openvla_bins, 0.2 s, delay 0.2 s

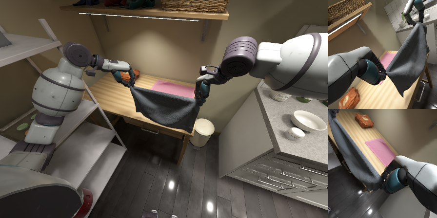R 178 -36 540, -3 82 58, -11 -58 81, 0, tips 19 51 152, 29 70 155, 6 67 153. L -194 -140 618, 16 56 81, -79 56 -23, 0, tips 21 -51 152, 28 -70 155, 6 -65 152. Base. Head 12 48. Camera 1507, 0 -67 -74

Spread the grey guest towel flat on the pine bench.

126 133 126 128 129 127 0 128 128 128 128 128 128 128 128 128 125 135 129 128 128 128 1 128 128 128 128 128 128 128 128 128 128 128 128 128 128
